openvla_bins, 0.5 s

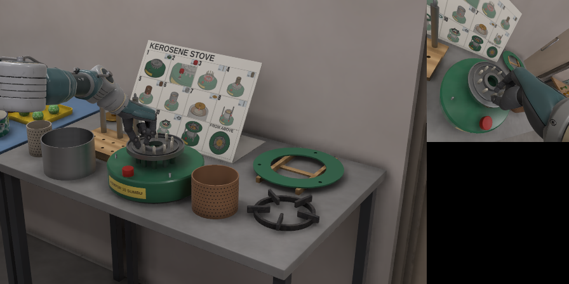R -184 0 1741, 7 89 46, 84 -30 46, 1, tips 15 36 125, 16 59 126, 6 44 67, -10 42 59, -21 40 54. Base. Camera 840, 1 -91 -40

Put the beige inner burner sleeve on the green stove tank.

128 122 126 128 128 128 25 127 125 128 127 131 128 128 128 130 128 128 130 128 127 132 128 128 128
